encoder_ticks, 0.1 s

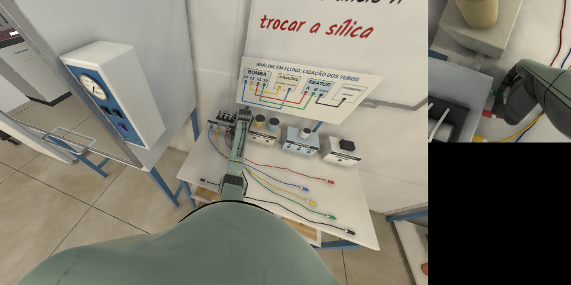R joints -7 33 82 3 -104 113, 725 116 35, 29 63 -72, -11 -73 -68, 0, tips 23 41 128, 25 67 131, 8 55 74, -14 52 66. Torso joints 583. Base. Camera 100 25 756, 58 21 -79, 34 -94 0
1972,2418,2978,2077,862,3335,0,23,41,128,25,67,131,8,55,74,-14,52,66,583,0,0,2048

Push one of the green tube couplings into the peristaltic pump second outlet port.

1973,2427,2962,2077,871,3335,0,25,54,121,27,55,124,8,55,74,-14,52,67,583,0,0,2048
